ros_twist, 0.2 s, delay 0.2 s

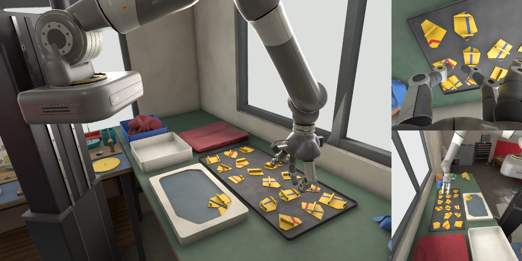R 640 145 92, -1 0 -100, -32 95 0, 19, tips 0 -22 176, 30 122 159, 0 20 179, -30 124 157. Base. Camera 470 -571 560, -20 91 -36, 98 18 -8

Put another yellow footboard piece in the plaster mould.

twist: {linear: {x: 0.183, y: 0.044, z: -0.039}, angular: {x: 0.03, y: 0.00, z: 1.12}}
gripper: {position: 0.020}
thumb: {thumb_x: 0.000, thumb_y: 0.000, thumb_z: 0.000}
index: {index_x: 0.000, index_y: 0.000, index_z: 0.000}
middle: {middle_x: 0.000, middle_y: 0.000, middle_z: 0.000}
ring: {ring_x: 0.000, ring_y: 0.000, ring_z: 0.000}
cmd_vel: {linear: {x: 0.000, y: 0.000}, angular: {z: 0.00}}
